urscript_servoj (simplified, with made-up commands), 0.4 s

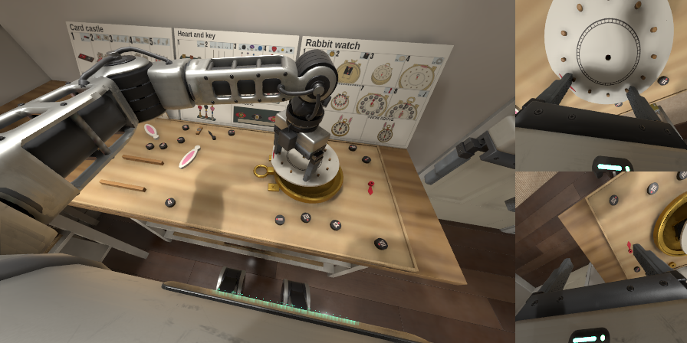R joints 56 77 -40 125 -86 108 -118, 330 -330 180, 0 0 -100, 28 96 0, 110. L joints 84 10 -86 92 -96 94 38, 407 -24 102, 0 1 -100, -69 -72 0, 100. Torso joints 354. Base. Head 10 53. Camera 113 13 438, 59 10 -80, 17 -98 0
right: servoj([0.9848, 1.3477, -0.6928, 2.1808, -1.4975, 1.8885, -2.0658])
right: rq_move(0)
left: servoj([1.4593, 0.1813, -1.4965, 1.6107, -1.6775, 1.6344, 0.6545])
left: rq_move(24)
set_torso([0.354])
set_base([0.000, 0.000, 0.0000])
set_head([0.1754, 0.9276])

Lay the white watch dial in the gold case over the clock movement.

right: servoj([0.9836, 1.3494, -0.6925, 2.1805, -1.4965, 1.8861, -2.0672])
left: servoj([1.4325, 0.0963, -1.5167, 1.5201, -1.7104, 1.6025, 0.7463])
left: rq_move(47)
set_base([0.000, 0.000, -0.0002])
